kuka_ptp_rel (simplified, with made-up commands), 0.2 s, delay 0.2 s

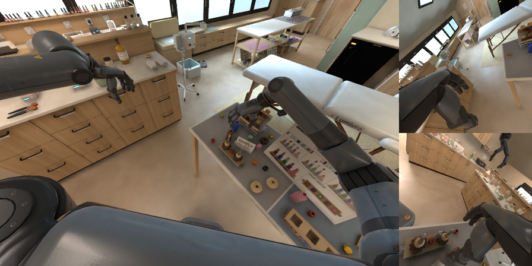R joints 45 43 -35 93 90 -81 -51, 573 -111 1095, -1 0 -100, -7 100 0, 71, tips 17 3 123, 28 91 125, 6 91 125, -17 91 121. L joints 77 116 -81 128 86 -45 32, 519 391 1244, 0 0 -100, -100 8 0, 62, tips 16 -7 124, 27 -86 125, 6 -86 124, -16 -86 121. Torso joints 831. Base. Camera 123 13 1578, 60 10 -79, 17 -99 0

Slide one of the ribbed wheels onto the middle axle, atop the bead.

R: PTP_REL {A1 -2.28, A2 2.93, A3 0.77, A4 0.81, A5 -1.45, A6 3.92, A7 4.74}
R: GRIP(71.7)
L: PTP_REL {A1 0.08, A2 -0.04, A3 0.08, A4 0.04, A5 0.00, A6 -0.16, A7 0.08}
L: GRIP(62.7)
